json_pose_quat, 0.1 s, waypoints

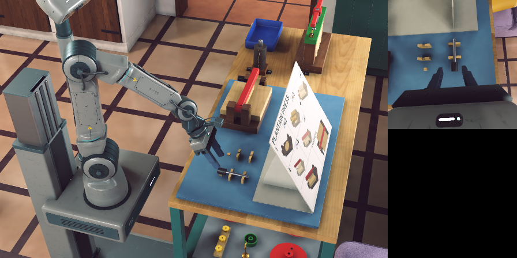R 421 126 77, 48 3 -88, 5 -100 0, 46. Base. Camera 813 -1171 1398, -26 71 -66, 95 31 -4
{"arm": {"position": [0.421, 0.126, 0.077], "rotation": [0.007, -0.969, -0.022, -0.248], "gripper": 0.046}, "base": [0.000, 0.000, 0.000]}

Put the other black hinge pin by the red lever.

{"arm": {"position": [0.420, 0.119, 0.075], "rotation": [0.004, -0.970, -0.007, -0.244]}}
